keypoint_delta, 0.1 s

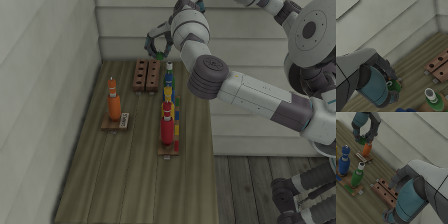R 108 888 1901, 0 100 0, -97 0 -23, 60, tips 21 18 153, 34 98 154, 9 98 154. L -39 917 1652, 0 100 0, 98 0 -17, 24, tips 21 -35 153, 34 -80 154, 9 -80 154. Base. Camera 1240, 0 60 80, 100 0 0

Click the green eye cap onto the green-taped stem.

R500500500496500499504500501t500500500i500500500m500500500 L527501543485500502514499496t503476492i498513496m500511495
